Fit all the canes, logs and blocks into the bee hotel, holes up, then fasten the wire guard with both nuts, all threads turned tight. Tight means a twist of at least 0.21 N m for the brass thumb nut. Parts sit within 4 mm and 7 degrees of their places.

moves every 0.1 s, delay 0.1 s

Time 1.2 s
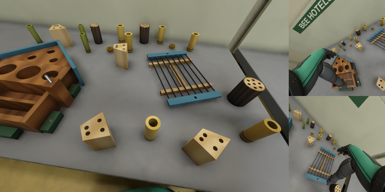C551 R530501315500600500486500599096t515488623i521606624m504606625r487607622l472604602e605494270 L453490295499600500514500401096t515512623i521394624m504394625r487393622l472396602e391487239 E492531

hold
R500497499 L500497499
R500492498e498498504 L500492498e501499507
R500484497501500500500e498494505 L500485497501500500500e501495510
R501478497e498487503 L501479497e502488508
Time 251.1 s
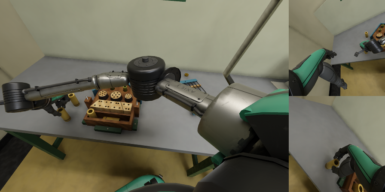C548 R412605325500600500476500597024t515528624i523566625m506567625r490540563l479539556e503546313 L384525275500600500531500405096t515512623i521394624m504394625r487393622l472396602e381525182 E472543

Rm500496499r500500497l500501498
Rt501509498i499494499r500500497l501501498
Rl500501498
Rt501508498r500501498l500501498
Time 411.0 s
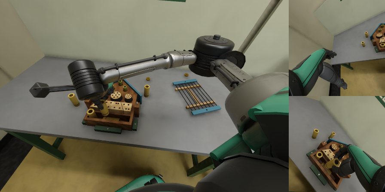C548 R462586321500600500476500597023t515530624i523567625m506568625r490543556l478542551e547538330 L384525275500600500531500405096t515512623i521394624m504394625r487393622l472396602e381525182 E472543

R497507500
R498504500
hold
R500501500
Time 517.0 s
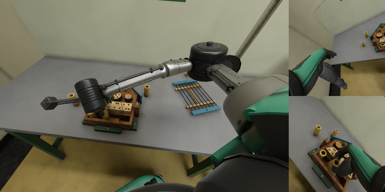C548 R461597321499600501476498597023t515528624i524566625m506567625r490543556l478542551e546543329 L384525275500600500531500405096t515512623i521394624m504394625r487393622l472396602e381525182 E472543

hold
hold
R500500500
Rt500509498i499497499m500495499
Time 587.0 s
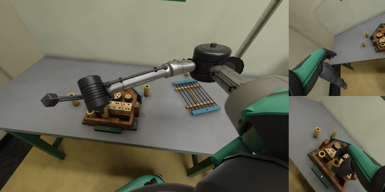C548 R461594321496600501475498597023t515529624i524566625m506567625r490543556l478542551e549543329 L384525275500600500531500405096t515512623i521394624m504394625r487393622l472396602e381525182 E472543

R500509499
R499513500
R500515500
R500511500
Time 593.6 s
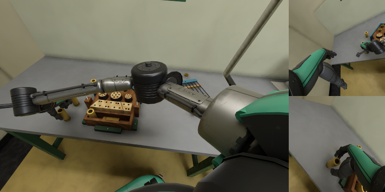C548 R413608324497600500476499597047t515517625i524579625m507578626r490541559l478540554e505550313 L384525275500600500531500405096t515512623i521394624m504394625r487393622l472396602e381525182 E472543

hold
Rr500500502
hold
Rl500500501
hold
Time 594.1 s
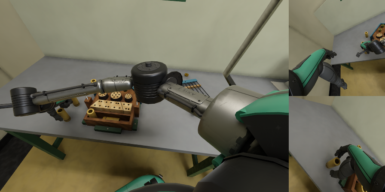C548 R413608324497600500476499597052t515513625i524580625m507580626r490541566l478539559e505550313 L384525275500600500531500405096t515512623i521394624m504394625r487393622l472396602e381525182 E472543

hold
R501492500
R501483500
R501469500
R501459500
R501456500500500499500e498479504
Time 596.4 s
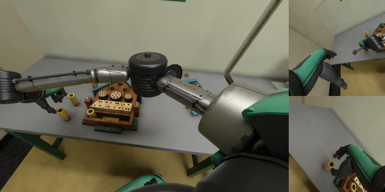C548 R412597324500600500476500597041t515520624i524576625m506575625r490540566l478539559e503544313 L384525275500600500531500405096t515512623i521394624m504394625r487393622l472396602e381525182 E472543

R501500500
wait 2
Rm500499500
R500501500t500501500i500498500m500498500
R500506500t500504500m500499500r500500499
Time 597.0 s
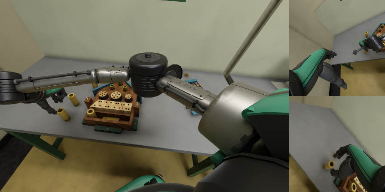C548 R413597324500600500476500597044t515517624i524576625m506577625r490540566l478539560e504544314 L384525275500600500531500405096t515512623i521394624m504394625r487393622l472396602e381525182 E472543

R500511499501499500500t500502500m500499500r500499500
R500515499
R500516500t500505499i500497500m500497500r500500499l501500499e499504498
R501514500t500503500i500496500m500496500r500501500l501500500
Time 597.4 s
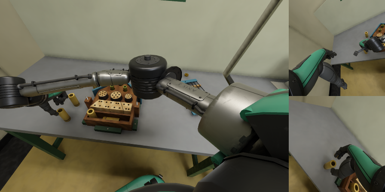C548 R412601324500600500475500597040t515520624i524575625m506575625r490540566l478539560e504546313 L384525275500600500531500405096t515512623i521394624m504394625r487393622l472396602e381525182 E472543

R500509500t500501500i500499500m500499500
R500505500t500506499i500497499m500497499r500500499l500500499
Rt499500500i500500501m500499500r500499500l500501500
Rt500505499i500497500m500497500r500500499l500500499
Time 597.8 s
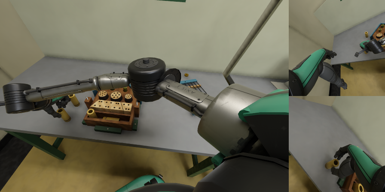C547 R412606324500600500475500597033t515523624i524571625m506572625r490540566l479539559e503547313 L384525275500600500531500405096t515512623i521394624m504394625r487393622l472396602e381525182 E472543

Rt500499501i500500501m500500501r500500501l500500501
Rt500502501i500495500m500496501
Rt500502501m500496500
Rt500501500i500498500m500499500
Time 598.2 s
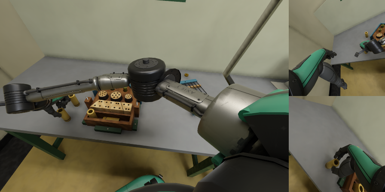C547 R412606324500600500475499597029t515525624i524569626m506570625r490540566l478539560e503547313 L384525275500600500531500405096t515512623i521394624m504394625r487393622l472396602e381525182 E472543

Rt501507498i500496499m500497499r500500499l501500499
Rt501512497i499494498m500495498r500500497l501500497
Rt501513497i499493498m500494498
Rt501513497i499493498m500494498r500500497l501500497
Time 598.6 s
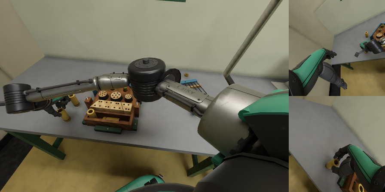C547 R412606324500600500475499597024t515528624i524566625m506567625r490540565l479539559e503547313 L384525275500600500531500405096t515512623i521394624m504394625r487393622l472396602e381525182 E472543

Rr500500497l501500497
Rt501512497r500500497
Rt501511497m500495498r500500497l500500498
Rt501510498i499494499m500496499r500500497l500500498
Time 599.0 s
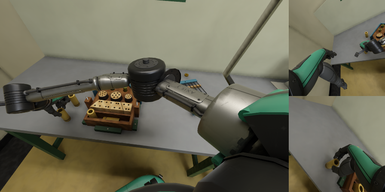C547 R412606324500600500475499597023t515528624i524566625m506566625r490540561l479539555e503547313 L384525275500600500531500405096t515512623i521394624m504394625r487393622l472396602e381525182 E472543

Rt501509498i499495499l500500498
Rr500501498l500501498
Rt500508498m500496499r500501498
R501499499t500506498i500496499m500497499
R501494499r499502499l500501499
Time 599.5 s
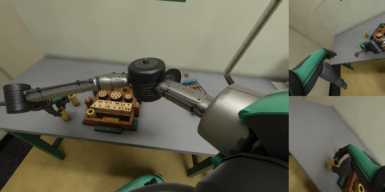C547 R412606324500600500475499597023t515528624i524566625m506567625r490540558l479540552e503547313 L384525275500600500531500405096t515512623i521394624m504394625r487393622l472396602e381525182 E472543

R500486500t501505499m500498499r499502500l500501500
R500470500t501507499i499496499m500497499
R501456500t501510498i499495499m500496499r500501500
R504444500r500501499e503473508
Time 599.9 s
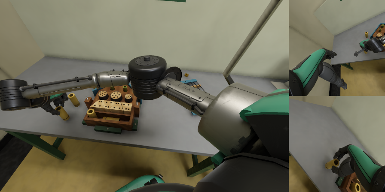C548 R412600324500600500475500597024t515528624i524566625m506567625r490542557l478541552e504545313 L384525275500600500531500405096t515512623i521394624m504394625r487393622l472396602e381525182 E472543

R511441499t501509498l500500499e508465511
R531453498t501508498e525468520
R552471497t501507499i499496499m500497499e542480526
R565488496t501506499e553494527
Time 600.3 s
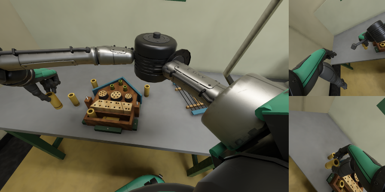C548 R418578324499600501475499597023t515528624i524566626m506567625r490543556l478541551e509533318 L384525275500600500531500405096t515512623i521394624m504394625r487393622l472396602e381525182 E472543

R568495495m500498499r500500501l501500501e556500523
R567502495t501505499i499497499e557503518
R563506496t501504499r500499502l501499502e556504513
R553511496r500499502
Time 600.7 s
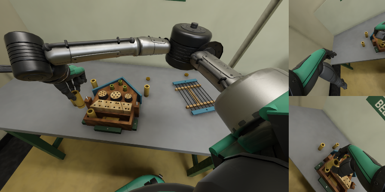C548 R444575322499600501475499597024t515528625i524566625m506567625r490543557l478541552e531531328 L384525275500600500531500405096t515512623i521394624m504394625r487393622l472396602e381525182 E472543

R540516497t500505499l500499502
R523516498t500507498l500500501
R510513499t500508498i500496499m500497499r500500499l500501499
R503508500t501508498r500501498
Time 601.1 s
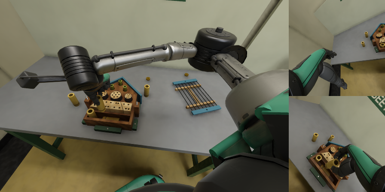C548 R461580321499600501475499597024t515527624i523566625m506567625r490542559l478540554e546534330 L384525275500600500531500405096t515512623i521394624m504394625r487393622l472396602e381525182 E472543

R501504500t501509498i500495499l500501498
Ri499495499m500496499r500501498
hold
R500500500
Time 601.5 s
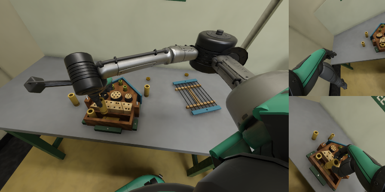C548 R462582321500600500475500597023t515528624i524566625m506567625r490543557l478542552e547535330 L384525275500600500531500405096t515512623i521394624m504394625r487393622l472396602e381525182 E472543

hold
hold
R501503500t501508498i499496499m500497499
R502506500t501507498
R502509500
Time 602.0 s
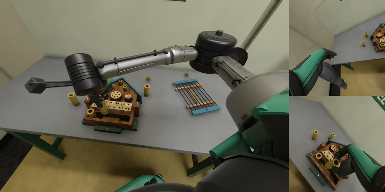C548 R462583321500600500475500597023t515528624i524566625m506567625r490543556l478542551e547535330 L384525275500600500531500405096t515512623i521394624m504394625r487393622l472396602e381525182 E472543

R500511500
R498512501t501509498i500495499
R497511500t501510498m500496499
R497508500i499494499
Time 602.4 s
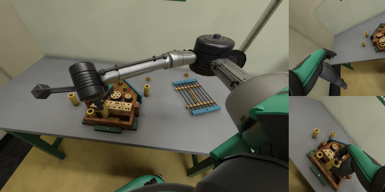C548 R462588321500600500475500597023t515528624i524566625m506567625r490543556l478542551e547538330 L384525275500600500531500405096t515512623i521394624m504394625r487393622l472396602e381525182 E472543

R498505500
Rt501509498i499495498
Rt501507499i499496499m500497499
Rt500506499
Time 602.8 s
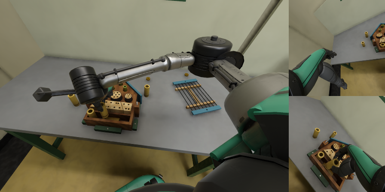C548 R461589321500600500475500597023t515528624i524566625m506566625r490543556l478542551e547539330 L384525275500600500531500405096t515512623i521394624m504394625r487393622l472396602e381525182 E472543

hold
Ri500496499m500498499
Rt501505499i500497499r500499501l501500501
Rt501504499i500498499m500499499r500499502l501499502
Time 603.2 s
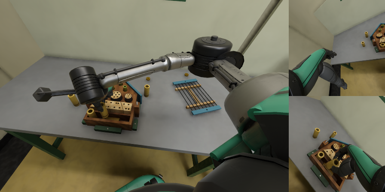C548 R461589321500600500475500597024t515528624i524566626m506567625r490543556l478542551e547539330 L384525275500600500531500405096t515512623i521394624m504394625r487393622l472396602e381525182 E472543

R500500500
R500502500t500505499r500500502
R500505500t500508498i499495499m500497499
R500507500t501510498i499494499m500495499r500500499l500501499
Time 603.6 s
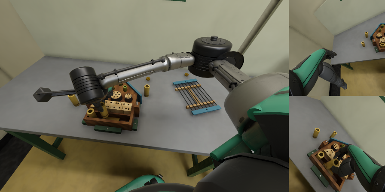C548 R461590321500600500475500597024t515528624i524567625m506567625r490542559l479541553e547539330 L384525275500600500531500405096t515512623i521394624m504394625r487393622l472396602e381525182 E472543

R500508500t501511498r500501498
R500507500r500501497l500501498e500500500
Rt501509498
Rt501507498i499496499m500497499
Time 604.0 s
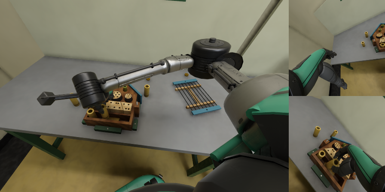C548 R461593321500600500475500597023t515528625i524566626m507567625r490543557l478542552e547540330 L384525275500600500531500405096t515512623i521394624m504394625r487393622l472396602e381525182 E472543

Rt501505498i499497499
Rt501504499m500498499r500499502l500499502
Rt501503499r500499503
Rt501507498i500496499m500497499l501499502
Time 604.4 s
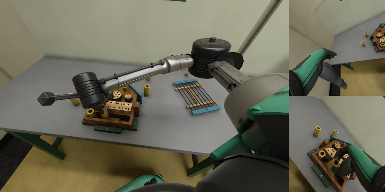C548 R461593321500600500475500597024t515527624i523566625m506567625r490542557l478541552e547540330 L384525275500600500531500405096t515512623i521394624m504394625r487393622l472396602e381525182 E472543

R500501500t501510498i500495499m500496499r499500500l501500500
R501505500t501512497i500494499r499501498l500501499
R501510500t501513497m499495498l500501498
R500514500t500511497r500501498
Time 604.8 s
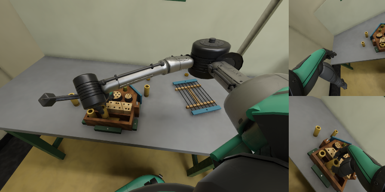C548 R461595321500600500475500597023t516528624i524566626m507566625r490542558l478541552e547540330 L384525275500600500531500405096t515512623i521394624m504394625r487393622l472396602e381525182 E472543

R500516500t500510498
R500512500t501508498m500497499
Rr500500499
Rt501508498i498495498m501498500
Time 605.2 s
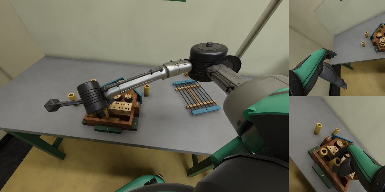C548 R461599321500600500475500597023t515528624i525566626m505566624r490543557l478542551e547543329 L384525275500600500531500405096t515512623i521394624m504394625r487393622l472396602e381525182 E472543

Rt501507498
hold
Rt502509498m500497499
R500500500t502513497i499493499m500495499
R500495500t503514497
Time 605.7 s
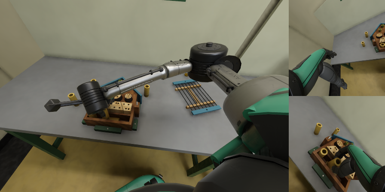C548 R461599321500600500475500597023t514528624i524566625m506566625r490543556l478542551e547543329 L384525275500600500531500405096t515512623i521394624m504394625r487393622l472396602e381525182 E472543

R500489500i499492498m500495498
R500482500t502512497i499492498
R500478500t501509498i499494499m500496499e499488501
R500481499t501508498i499495499m500497499
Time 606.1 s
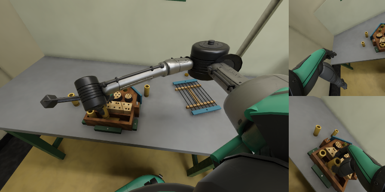C548 R461594321500600500475500597023t515528624i524566625m506566625r490543556l478542551e547541329 L384525275500600500531500405096t515512623i521394624m504394625r487393622l472396602e381525182 E472543

R500488500t501506499m500498500
R501495500t500505499i499496499m500498499r500500501
R500497500t500504499m500499499l500500501
R500498500i500497499r500499502l501499502
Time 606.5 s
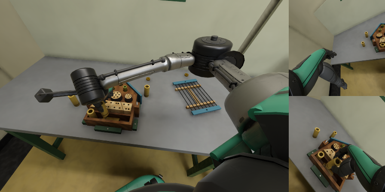C548 R461590321500600500475500597024t515528624i524566626m506566625r490543557l478542551e547539330 L384525275500600500531500405096t515512623i521394624m504394625r487393622l472396602e381525182 E472543

Rt501504499m500499500r500499503l501499503
Rt501505499
Rt501507499i499495499m500497500r500500501
Rt501508499m500497499r500501498l500501499
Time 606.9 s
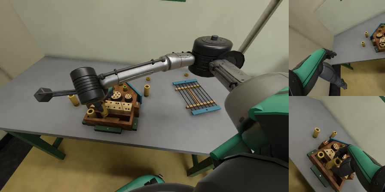C548 R461590321500600500475500597024t515527624i524566625m506567625r490542560l479540554e547539330 L384525275500600500531500405096t515512623i521394624m504394625r487393622l472396602e381525182 E472543

Rl500501498
R500498499t501506499i499496499
R500491499t501504499i499497499m500499499r500499500l500499500
R498482500t501503499m500499500r500499502l500499502
